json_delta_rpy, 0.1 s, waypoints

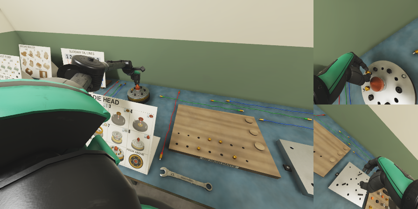R 602 -301 307, 1 0 -100, 87 50 1, 31, tips 15 23 124, 24 70 125, 6 70 125, -10 40 66, -21 39 60. L 522 694 90, -1 0 -100, -87 -50 0, 2, tips 15 -35 124, 16 -58 126, 6 -45 63, -10 -43 56, -22 -42 51. Base. Head 43 40. Camera 72 58 557, 54 52 -66, 69 -73 -2

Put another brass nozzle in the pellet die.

{"right": {"position": {"x": 0.2, "y": -0.5, "z": -0.2}, "rotation": {"roll": 0.5, "pitch": 0.1, "yaw": -0.1}, "grip": 0.34, "thumb": {"thumb_x": 0.0, "thumb_y": 0.0, "thumb_z": -0.7}, "ring": {"ring_x": -0.1, "ring_y": 0.2, "ring_z": -1.0}, "little": {"little_x": 0.2, "little_y": 0.0, "little_z": 0.1}}, "left": {"position": {"x": 0.1, "y": -0.9, "z": -11.8}, "rotation": {"roll": 0.5, "pitch": -0.5, "yaw": -0.7}, "grip": 0.01, "thumb": {"thumb_x": 0.9, "thumb_y": -10.4, "thumb_z": -2.6}, "index": {"index_x": 1.7, "index_y": 10.4, "index_z": -4.4}, "middle": {"middle_x": 0.0, "middle_y": 0.0, "middle_z": -0.1}, "ring": {"ring_x": -0.2, "ring_y": -0.2, "ring_z": -0.1}, "little": {"little_x": 0.4, "little_y": 0.0, "little_z": -0.1}}, "base": {"forward": -0.2, "left": 0.4, "turn_left": 0.0}, "head": {"pan": -0.8, "tilt": 0.0}}
